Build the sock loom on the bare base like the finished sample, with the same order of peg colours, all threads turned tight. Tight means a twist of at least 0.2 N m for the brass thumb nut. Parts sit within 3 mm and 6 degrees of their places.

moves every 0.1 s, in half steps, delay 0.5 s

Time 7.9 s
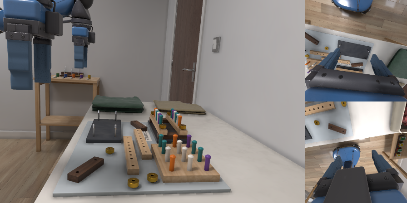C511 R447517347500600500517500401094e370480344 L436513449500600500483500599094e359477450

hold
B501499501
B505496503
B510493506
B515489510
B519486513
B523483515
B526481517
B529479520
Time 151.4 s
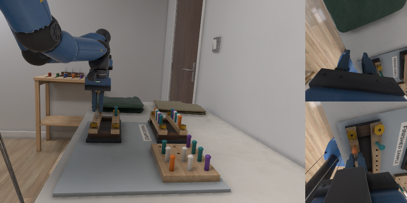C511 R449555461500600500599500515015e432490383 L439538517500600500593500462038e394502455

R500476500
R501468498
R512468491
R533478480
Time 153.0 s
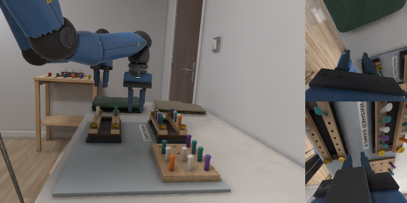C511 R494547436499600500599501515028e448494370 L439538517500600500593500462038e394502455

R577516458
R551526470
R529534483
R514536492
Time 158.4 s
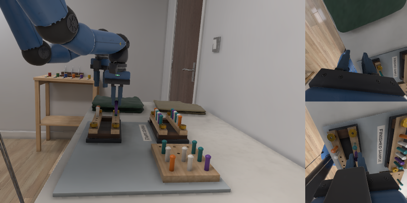C511 R467548463500600500599500515013e440484388 L439538517500600500593500462038e394502455

R500518500
R500514500
R498510499
hold
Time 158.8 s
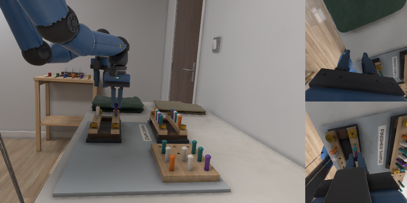C511 R467551463500600500599500515013e440484388 L439538517500600500593500462038e394502455

R498502499
hold
hold
R500500500500500500515
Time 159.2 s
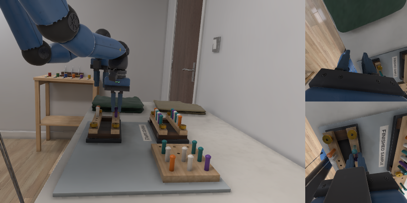C511 R467554463500600500599500515013e441483389 L439538517500600500593500462038e394502455

hold
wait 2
R501496498
R501480498
R501464498
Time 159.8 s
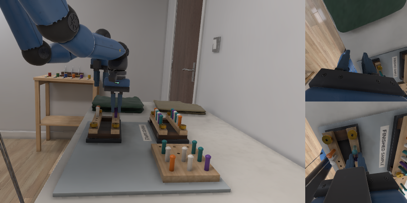C511 R467555463500600500599500515014e440483389 L439538517500600500593500462038e394502455

R502462497
R506470490
R522482469
R540494442
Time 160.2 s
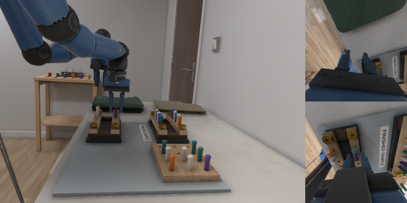C511 R467554463500600500599500515028e440484388 L439538517500600500593500462038e394502455

R555500421
R565502406
R568502401
R567500403
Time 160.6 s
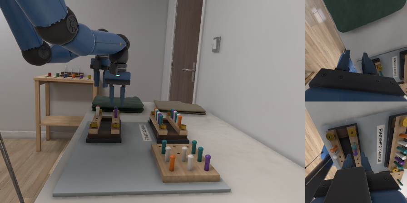C511 R468547461500600500599500515028e441487385 L439538517500600500593500462038e394502455

R569500404
R569500404
R569500404
R567500403
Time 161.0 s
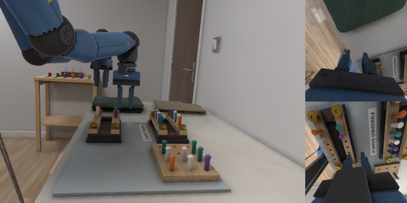C511 R481547443500600500599500515028e443495371 L439538517500600500593500462038e394502455

R562500411
R555504421
R540518442
R525534464
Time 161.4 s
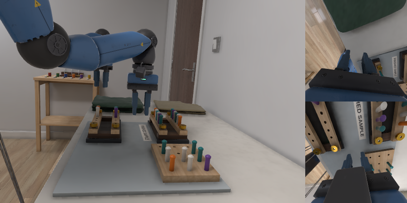C511 R496547421500600500599500515028e446499359 L439538517500600500593500462038e394502455

R513550482
R507556493
R501546498
R500530500
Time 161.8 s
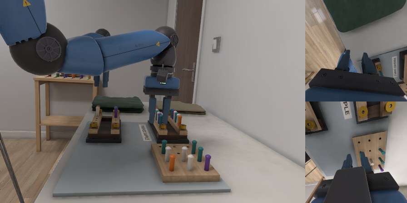C511 R509548402500600500599500515028e448501352 L439538517500600500593500462038e394502455

R500514500
R500504500
hold
hold
